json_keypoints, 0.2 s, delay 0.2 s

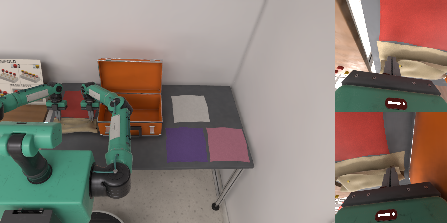R 653 -3 47, -43 1 -90, 0 -100 0, 2. L 652 201 40, -44 0 -90, 0 -100 1, 1. Base. Camera -331 -364 1329, 64 -8 -77, -3 -100 8
{"right": {"points": [704.4, -3.8, 155.4, 653.4, 8.1, 46.9, 653.3, -14.2, 46.8]}, "left": {"points": [704.9, 201.6, 147.9, 652.5, 190.5, 40.1, 652.5, 211.9, 39.9]}, "base": [0.0, 0.0, 0.000]}

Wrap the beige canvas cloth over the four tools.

{"right": {"points": [698.9, -3.4, 149.0, 649.1, 9.7, 39.9, 649.0, -15.2, 39.8]}, "left": {"points": [697.9, 201.1, 140.4, 646.7, 191.2, 31.9, 646.8, 211.2, 31.9]}}
